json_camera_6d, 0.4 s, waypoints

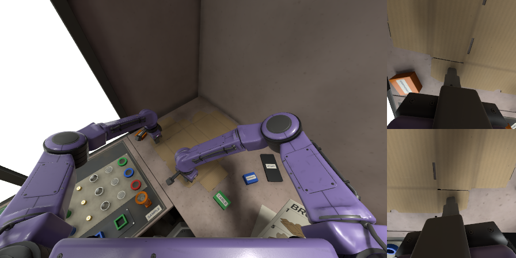R -31 247 724, 0 62 79, 79 48 -37, 0. L -219 72 860, 0 61 79, 65 60 -46, 0. Base. Head 0 52. Camera 737, 0 -62 -79
{"right": {"position": [-0.031, 0.247, 0.724], "rotation": [0.607, -0.625, 0.491, 0.795, 0.479, -0.372], "gripper": 0.000}, "left": {"position": [-0.219, 0.072, 0.860], "rotation": [0.759, -0.515, 0.400, 0.652, 0.601, -0.463], "gripper": 0.000}, "base": [0.000, 0.000, 0.000], "head": [0.001, 0.907]}

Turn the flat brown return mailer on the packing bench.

{"right": {"position": [0.007, 0.245, 0.727], "rotation": [0.479, -0.691, 0.541, 0.878, 0.378, -0.295], "gripper": 0.000}, "left": {"position": [-0.213, 0.097, 0.845], "rotation": [0.651, -0.595, 0.471, 0.759, 0.511, -0.403], "gripper": 0.000}, "base": [0.000, 0.000, -0.001], "head": [0.001, 0.907]}
